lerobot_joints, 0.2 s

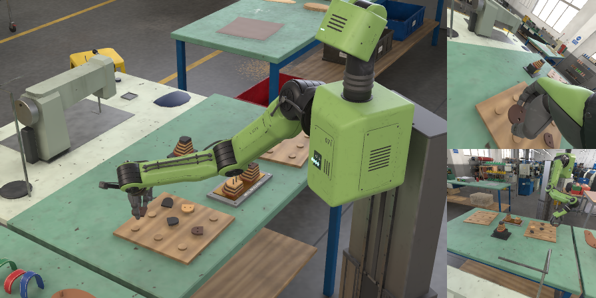R joints 14 39 70 -103 108, 384 -565 118, -3 -4 -100, -56 -83 5, 37, tips 15 20 124, 24 71 125, 6 71 125, -10 42 56. Torso joints 892. Base. Camera 891 1055 1283, -38 -78 -49, -90 44 -1
{"j1.pos": 14.5, "j2.pos": 39.1, "j3.pos": 70.0, "j4.pos": -102.9, "j5.pos": 107.7, "grip.pos": 38, "thumb_x.pos": 15.1, "thumb_y.pos": 19.6, "thumb_z.pos": 124.2, "index_x.pos": 24.0, "index_y.pos": 71.1, "index_z.pos": 125.3, "middle_x.pos": 6.0, "middle_y.pos": 71.4, "middle_z.pos": 124.8, "ring_x.pos": -9.8, "ring_y.pos": 42.2, "ring_z.pos": 55.7, "t1.pos": 892.4, "forward.pos": 0.0, "left.pos": 0.0, "turn_left.pos": 0.0}

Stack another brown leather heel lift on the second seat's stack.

{"j1.pos": 13.9, "j2.pos": 39.4, "j3.pos": 70.6, "j4.pos": -103.0, "j5.pos": 107.9, "grip.pos": 23, "thumb_x.pos": 18.0, "thumb_y.pos": 50.1, "thumb_z.pos": 115.1, "index_x.pos": 21.7, "index_y.pos": 55.1, "index_z.pos": 121.2, "middle_x.pos": 6.1, "middle_y.pos": 56.8, "middle_z.pos": 119.8, "ring_x.pos": -9.7, "ring_y.pos": 42.3, "ring_z.pos": 55.6, "t1.pos": 892.4, "forward.pos": -4.9, "left.pos": 0.1, "turn_left.pos": -1.5}
